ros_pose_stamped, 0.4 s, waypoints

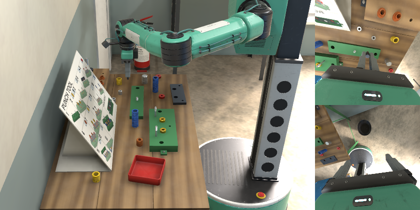R 478 -242 336, 0 0 -100, 0 -100 0, 110. L 584 214 119, 0 -1 -100, 10 -99 1, 12. Base. Camera 346 1793 962, 6 -84 -53, -100 -8 2
right_pose: {position: {x: 0.4776, y: -0.2423, z: 0.3360}, orientation: {x: -1.000, y: 0.000, z: 0.001, w: 0.001}}
right_gripper: {position: 0.1100}
left_pose: {position: {x: 0.5845, y: 0.2144, z: 0.1188}, orientation: {x: 0.999, y: 0.052, z: 0.001, w: 0.003}}
left_gripper: {position: 0.0124}
base: {forward: 0.0000, left: 0.0000, turn_left: 0.000}

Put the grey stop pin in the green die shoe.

right_pose: {position: {x: 0.4774, y: -0.2420, z: 0.3361}, orientation: {x: -1.000, y: 0.000, z: 0.001, w: 0.000}}
left_pose: {position: {x: 0.4740, y: 0.3189, z: 0.0995}, orientation: {x: 0.999, y: 0.052, z: -0.003, w: 0.001}}
left_gripper: {position: 0.0000}
base: {forward: 0.0001, left: -0.0002, turn_left: 0.000}
